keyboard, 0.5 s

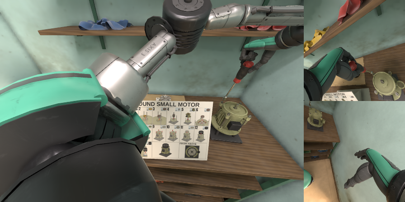R 420 104 -261, 0 100 0, 76 0 66, 96, tips 15 -12 123, 21 106 124, 4 106 125, -13 107 122, -28 104 102. L 395 180 441, 2 98 19, 21 18 -96, 14, tips 15 -26 124, 16 -66 125, 7 -45 63, -10 -43 56, -22 -42 51. Base. Head 57 39. Camera 585, 0 63 77, 100 1 0

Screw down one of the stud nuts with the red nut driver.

L> f3 q14 l3 x14 thumb 1 0 0
